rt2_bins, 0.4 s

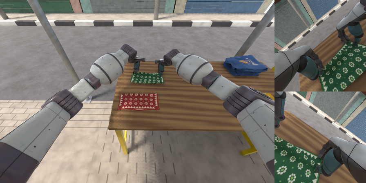R 960 -205 822, 0 0 -100, 100 1 0, 29, tips 21 33 153, 30 83 154, 6 83 154. L 932 9 863, 1 0 -100, -98 22 -1, 0, tips 22 -53 151, 30 -70 153, 6 -67 152. Base. Head 0 48. Camera 205 0 1416, 67 0 -74, 0 -100 0

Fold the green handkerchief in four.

0 128 128 126 128 128 128 208 128 134 127 128 125 127 128 126 127 128 128 128 128 128 128 255 128 128 128 128 128 128 128 128 128 128 128 128 128 128
